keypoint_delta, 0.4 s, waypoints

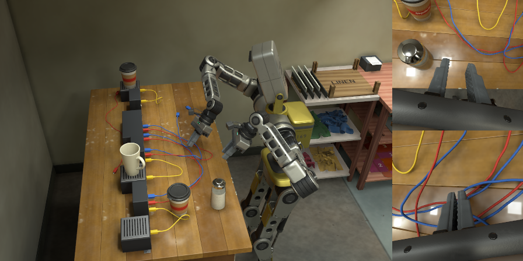R -26 1270 1530, -54 76 -37, -41 14 90, 3. L 118 1110 1276, -57 82 1, 2 0 100, 26. Base. Camera 2411, 0 61 79, 100 0 0

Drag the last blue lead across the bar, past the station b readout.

R504510481498504509493500517 L500500500
